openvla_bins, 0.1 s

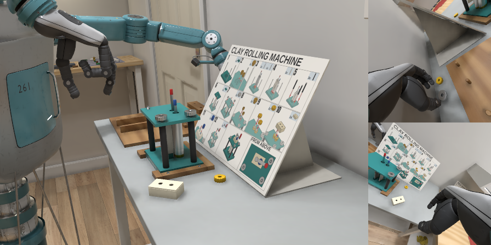R -160 -58 673, 8 95 30, 99 -10 6, 24, tips 15 19 125, 15 74 125, 6 43 74. L 176 -71 1326, 14 93 34, -59 -19 78, 37, tips 15 -21 125, 24 -73 126, 7 -73 125. Base. Camera 393, -8 -95 -29

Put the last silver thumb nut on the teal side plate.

128 128 128 128 128 128 66 128 128 128 128 128 128 128 128 128 128 131 129 128 128 128 98 128 128 128 128 128 128 128 128 128 128 128 128
